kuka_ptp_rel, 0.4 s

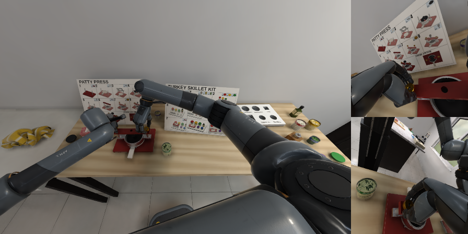R joints 64 24 -55 73 101 -89 -80, 538 32 128, 1 0 -100, -71 71 0, 21, tips 17 27 123, 25 65 124, 6 64 124, -13 40 59. L joints 34 57 -52 116 26 -77 78, 581 194 129, 1 -2 -100, -97 -25 0, 22, tips 17 -28 124, 25 -65 124, 6 -66 124, -13 -41 61. Torso joints 792. Base. Camera 126 -21 645, 65 -18 -74, -27 -96 0

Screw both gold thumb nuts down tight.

R: PTP_REL {A1 -3.57, A2 4.46, A3 0.78, A4 8.14, A5 -2.82, A6 7.73, A7 13.10}
R: GRIP(6.6)
R: SET_thumb({thumb_x -0.1, thumb_y -6.5, thumb_z 2.2})
R: SET_index({index_x 1.0, index_y 3.8, index_z 2.1})
R: SET_middle({middle_x 0.0, middle_y 1.9, middle_z 1.3})
R: SET_ring({ring_x -0.2, ring_y 1.8, ring_z -1.7})
L: PTP_REL {A1 -0.16, A2 4.74, A3 -0.03, A4 1.06, A5 5.30, A6 10.41, A7 -11.34}
L: GRIP(6.6)
L: SET_thumb({thumb_x -0.8, thumb_y 2.6, thumb_z 0.0})
L: SET_index({index_x 0.0, index_y -1.8, index_z 0.1})
L: SET_middle({middle_x 0.0, middle_y -1.8, middle_z 1.0})
L: SET_ring({ring_x -0.1, ring_y -1.0, ring_z -2.8})
